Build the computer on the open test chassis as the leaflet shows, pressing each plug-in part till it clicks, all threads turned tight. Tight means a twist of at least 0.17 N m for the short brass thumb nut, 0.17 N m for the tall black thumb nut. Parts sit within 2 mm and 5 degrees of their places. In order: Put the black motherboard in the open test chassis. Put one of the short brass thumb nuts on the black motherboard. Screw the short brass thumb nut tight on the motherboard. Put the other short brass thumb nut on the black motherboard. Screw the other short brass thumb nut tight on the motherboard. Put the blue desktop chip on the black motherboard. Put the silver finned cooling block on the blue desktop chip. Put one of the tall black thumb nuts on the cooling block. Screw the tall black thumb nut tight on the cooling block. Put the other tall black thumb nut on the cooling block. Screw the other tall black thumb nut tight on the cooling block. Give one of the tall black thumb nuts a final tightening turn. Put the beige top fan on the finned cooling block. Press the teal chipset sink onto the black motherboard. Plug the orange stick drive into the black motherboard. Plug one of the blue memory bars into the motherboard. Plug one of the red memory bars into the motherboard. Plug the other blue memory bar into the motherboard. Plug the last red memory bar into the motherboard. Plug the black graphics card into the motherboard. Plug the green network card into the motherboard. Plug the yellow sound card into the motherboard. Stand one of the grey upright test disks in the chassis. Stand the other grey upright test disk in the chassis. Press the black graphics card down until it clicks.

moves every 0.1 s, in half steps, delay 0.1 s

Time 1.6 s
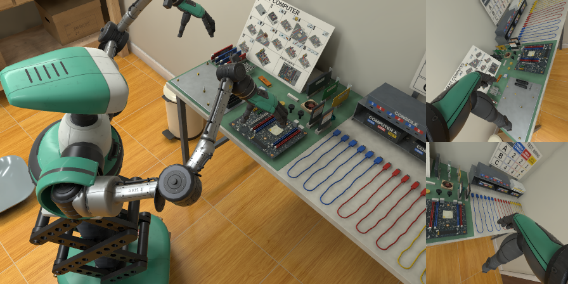C547 R533705471500600499600500504096t515488623i521606624m504606625r487607622l472604602e475692399 L480693572499600499400499497096t515512623i521394624m504394625r487393622l472396602e399705587

hold
R500508500e507524506 L502506499
R502526499e515564518 L504524500e511528500
R506548500499500503500e523600528 L504542500501500502500e518550502
R506554500e525610533 L504548500e524564502
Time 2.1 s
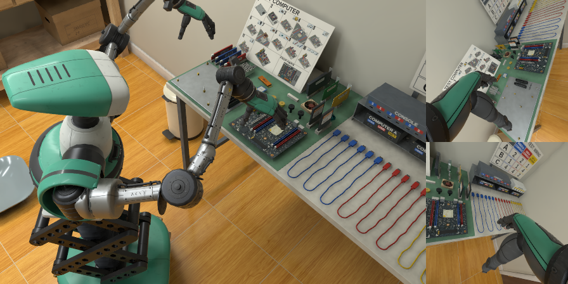C547 R534711471499600499600501504096t515488623i521606624m504606625r487607622l472604602e477703402 L481700572499600500400499497096t515512623i521394624m504394625r487393622l472396602e401710587

R502548499e522602535 L502546499e526566501
R497528499e515582533 L496530500e523554500
R493504498e506552534 L491508499499500498500e515530501
R491496499499500498500e502526523 L491496499e508512499
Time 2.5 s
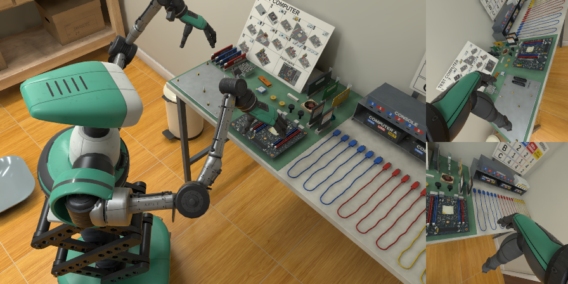C547 R534717471499600499600501504096t515488623i521606624m504606625r487607622l472604602e481721409 L481705572499600500400499497096t515512623i521394624m504394625r487393622l472396602e406721588

hold
hold
R502502499
hold
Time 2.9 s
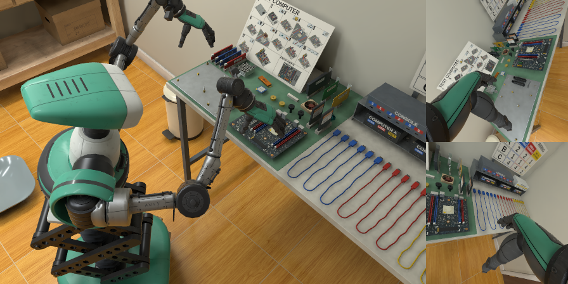C547 R533716470500600499600500504096t515488623i521606624m504606625r487607622l472604602e481722410 L480705572499600500400499497096t515512623i521394624m504394625r487393622l472396602e406721588

R501500497
R500502489499494503500
R500506477497486503500
R499510462494478507500e502502459
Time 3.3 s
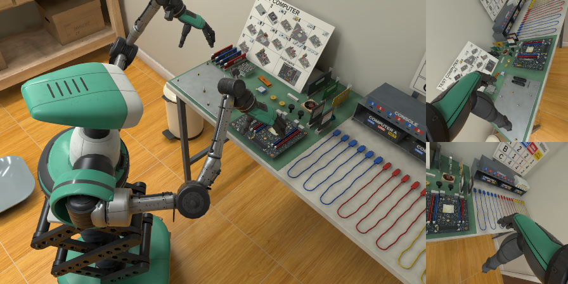C547 R533717467498600497599502511096t515488623i521606624m504606625r487607622l472604602e481722408 L480705572499600499400499497096t515512623i521394624m504394625r487393622l472396602e406721588

R497512448492470507500e501498440
R494512434491462510500e498500428
R488516423491456510500e492504417
R483516415491450510500e486502407
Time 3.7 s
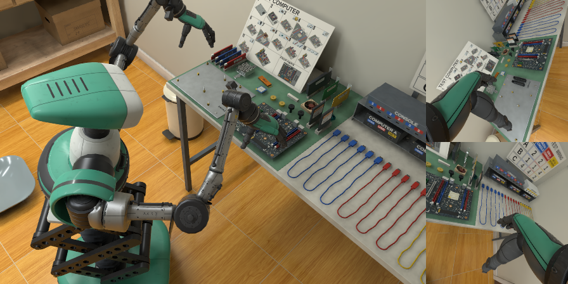C547 R532720455494599490594509533096t515488623i521606624m504606625r487607622l472604602e480723394 L480705572499600499400499497096t515512623i521394624m504394625r487393622l472396602e406721588

R474516407491444510500e477500400
R463518403493440511500e469502396
R452516401495438510500e457500392
R444516402499438509500e449500393
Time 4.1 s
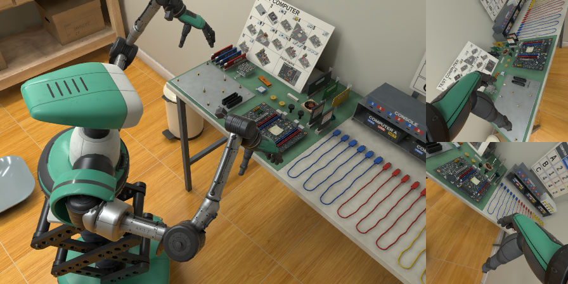C547 R523724433493598481568518571096t515488623i521606624m504606625r487607622l472604602e474723373 L480705572499600499400499497096t515512623i521394624m504394625r487393622l472396602e406721588

R435514407503438507500e440496397
R430512415507440506500e435496407
R424506424508442505500e427494414
R424504435512446504500e427492425
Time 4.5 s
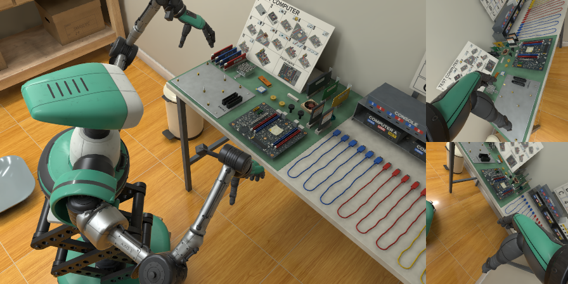C547 R511726418497599483536517592096t515488623i521606624m504606625r487607622l472604602e460722353 L480704572499600499400499497096t515512623i521394624m504394625r487393622l472396602e406721588

R426502445514454503500e426492434
R432500455516460503500e433494448
R440498465515466501500e437492458
R448498475513472501500e444494465
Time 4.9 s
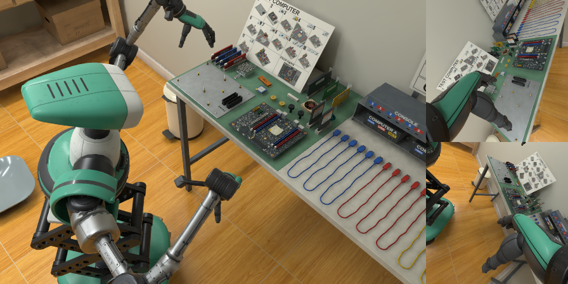C547 R497726409500600493507507600096t515488623i521606624m504606625r487607622l472604602e446721341 L480704572499600499400499497096t515512623i521394624m504394625r487393622l472396602e406721588

R459496481511480500500e459496477
R472496489509488501500e474498486
R487498494504494500500e485498493
hold
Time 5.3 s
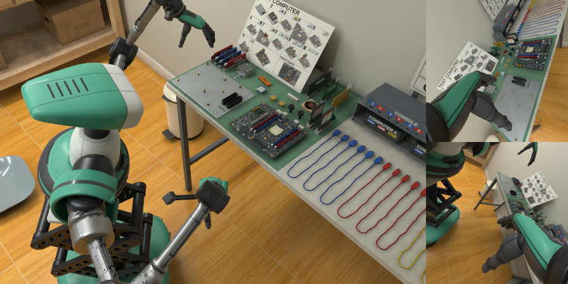C547 R491726406501600500496500600096t515488623i521606624m504606625r487607622l472604602e439720337 L480704572499600500400499497096t515512623i521394624m504394625r487393622l472396602e406721588

hold
R500500500501500502500
hold
hold
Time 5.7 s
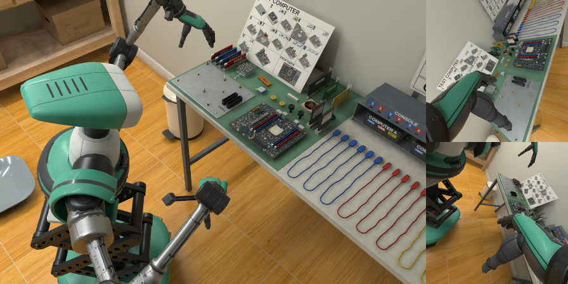C547 R491726406500600500496500600096t515488623i521606624m504606625r487607622l472604602e439720337 L480705572499600499400499497096t515512623i521394624m504394625r487393622l472396602e406721588

L500500500
L504504499497500499500
L507508497493498498500
L511512496490498497500
L515514494488498496500e508524499
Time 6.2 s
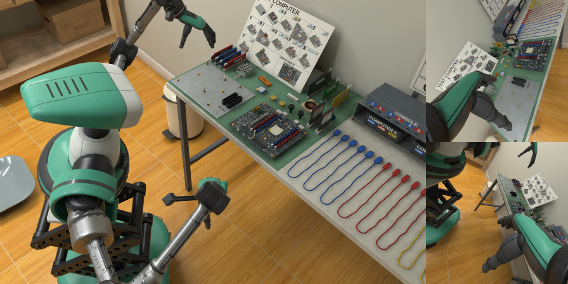C547 R491726406500600500496500600096t515488623i521606624m504606625r487607622l472604602e439720338 L482706571500600495400500496096t515512623i521394624m504394625r487393622l472396602e406723588

L522516490485498495500e516530498
L528518483483498494500e520532497
L532520477480500493500e518532496
L537520467478500493500e528532494
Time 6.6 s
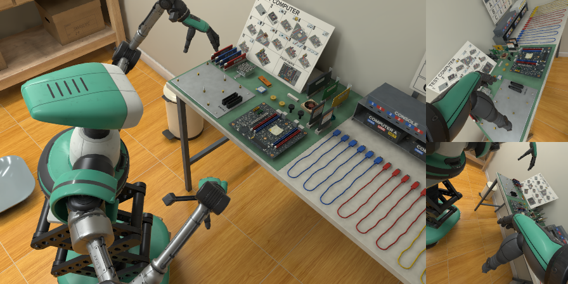C547 R491726406500600500496500600096t515488623i521606624m504606625r487607622l472604602e439720338 L486709568504599486400503495096t515512623i521394624m504394625r487393622l472396602e409729587

L544518458478502493500e533536492
L550514445476504492500e543536488
L556508432476508492500e550532485
L556504417474510493500e561530481
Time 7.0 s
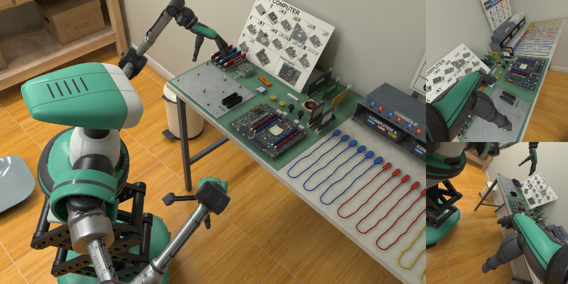C547 R491725406500600500496500600096t515488623i521606624m504606625r487607622l472604602e439720338 L496712558508595469400507496096t515512623i521394624m504394625r487393622l472396602e418735585

L557498402474512495500e568524476
L555494385475514497500e573516472
L549488370478516500500
L541488359482516504500e583496465
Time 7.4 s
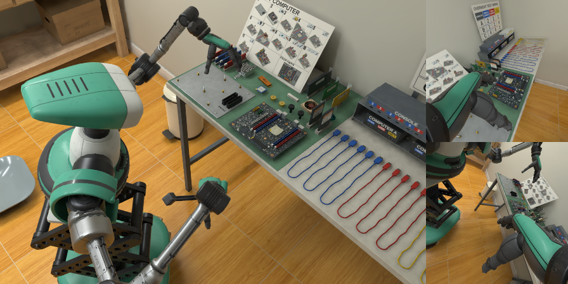C547 R491726406500600500496500600096t515488623i521606624m504606625r487607622l472604602e439720338 L507712536506588453400509504096t515512623i521394624m504394625r487393622l472396602e433738579

L532484351486516508500e583484460
L521486345491516510500e581472454
L511486342496516512500e578460451
L498490342502514512500e573450449
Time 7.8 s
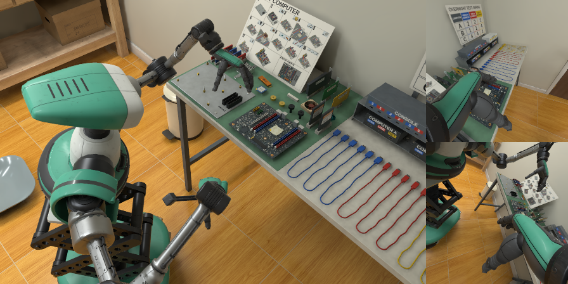C547 R491725406500600500496500600096t515488623i521606624m504606625r487607622l472604602e439720338 L512709505494585447401503516096t515512623i521394624m504394625r487393622l472396602e450732570

L488496349509510512500e566442447
L482502355514508510500e558434444
L475510366518504508500e547428444
L472516380521500505500e538424443
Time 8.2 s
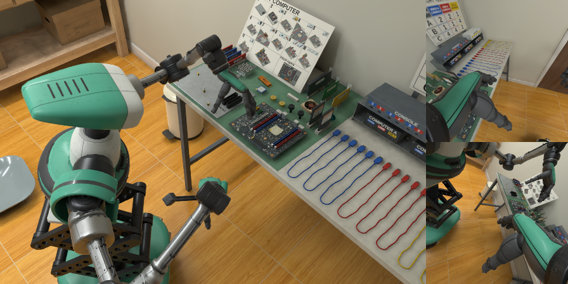C547 R491726406500600500496500600096t515488623i521606624m504606625r487607622l472604602e439720338 L509709475483588455403493523096t515512623i521394624m504394625r487393622l472396602e462719558

L472522397524498502500e528422444
L476528413527494498500e520422445
L482530430528490494500e511422449
L486532445527488492500e505426451
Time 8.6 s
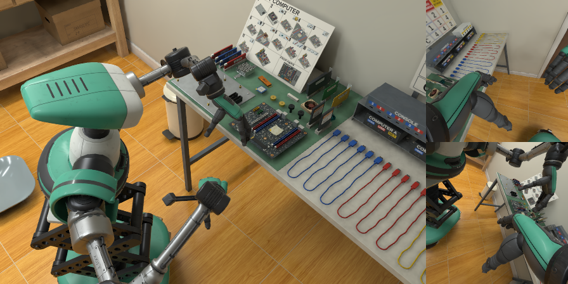C547 R491726406500600500496500600096t515488623i521606624m504606625r487607622l472604602e439720338 L503715455483594472402488518096t515512623i521394624m504394625r487393622l472396602e467702547

L492530460525488493500e496432456
L498526473522488492500e493440460
L502526482520486490500e490446463
L505522490517486489500e488452468
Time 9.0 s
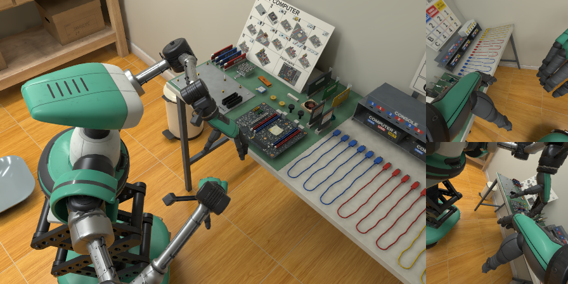C547 R491726406500600500496500600096t515488623i521606624m504606625r487607622l472604602e439720338 L503721449491599488401492507096t515512623i521394624m504394625r487393622l472396602e466690538

L507516495515488490500e486456473
L507512502514490491500e489468476
L505508502510492492500e491476482
L503506503507494495500e495486487
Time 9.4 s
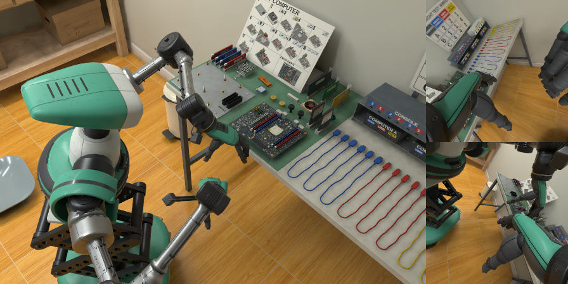C547 R491726406500600500496500600096t515488623i521606624m504606625r487607622l472604602e439720338 L505725448499600498400499497096t515512623i521394624m504394625r487393622l472396602e464683533

hold
L501500502502500499500
L500500500
hold
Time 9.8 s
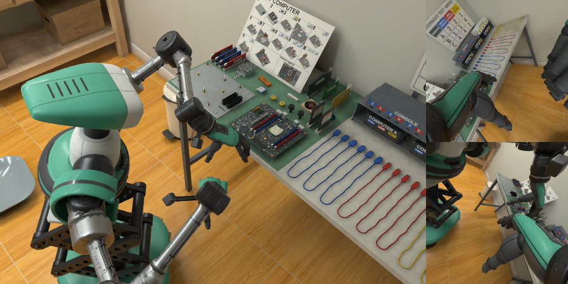C547 R491726406500600500496500600096t515488623i521606624m504606625r487607622l472604602e439720338 L505726449500600500400500496096t515512623i521394624m504394625r487393622l472396602e463682532

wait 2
Li499500500m500510500r500504501
Li497500500m500534493r500524499l501512505
Li495500500m501555471r501558481l505543504
Li495500500m502549457r502559455l507563480
